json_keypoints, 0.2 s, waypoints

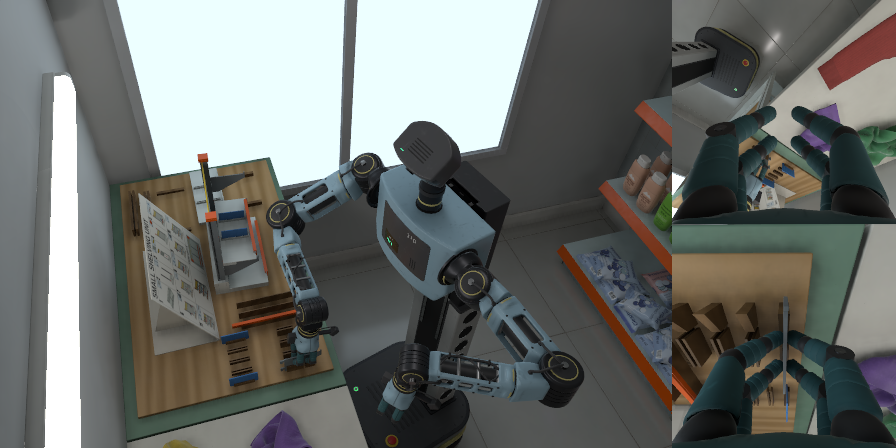R 428 -14 66, 15 -5 -99, 26 97 0, 0, tips 18 -7 131, 19 9 131, -19 8 131, -19 -8 131. L 357 313 250, 7 -11 -99, 87 49 0, 15, tips 19 15 131, 19 -16 131, -19 -15 131, -19 16 131. Base. Camera 852 808 1611, -37 -58 -73, -85 52 2
{"right": {"points": [409.4, -8.0, 184.0, 425.2, -23.2, 65.6, 430.4, -3.9, 65.5], "thumb": [18.2, -6.7, 131.1], "index": [18.6, 9.0, 130.8], "middle": [-18.6, 8.3, 131.1], "ring": [-18.6, -7.7, 131.1]}, "left": {"points": [349.0, 325.9, 369.2, 372.0, 321.2, 250.2, 341.9, 304.1, 250.1], "thumb": [18.8, 15.1, 131.2], "index": [18.6, -15.6, 131.4], "middle": [-18.6, -15.3, 131.0], "ring": [-18.6, 15.6, 131.0]}, "base": [0.0, 0.0, 0.000]}

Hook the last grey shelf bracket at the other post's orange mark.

{"right": {"points": [409.4, -7.9, 183.9, 425.2, -23.1, 65.4, 430.4, -3.7, 65.4], "thumb": [18.2, 14.3, 119.1], "index": [18.6, -21.0, 111.9], "middle": [-18.6, -20.7, 112.1], "ring": [-18.6, 21.3, 112.1]}, "left": {"points": [349.2, 326.0, 369.1, 372.1, 321.3, 250.1, 341.9, 304.2, 250.0], "thumb": [18.8, 15.3, 130.5], "index": [18.6, -15.3, 130.6], "middle": [-18.6, -15.9, 131.1], "ring": [-18.6, 15.6, 131.1]}}
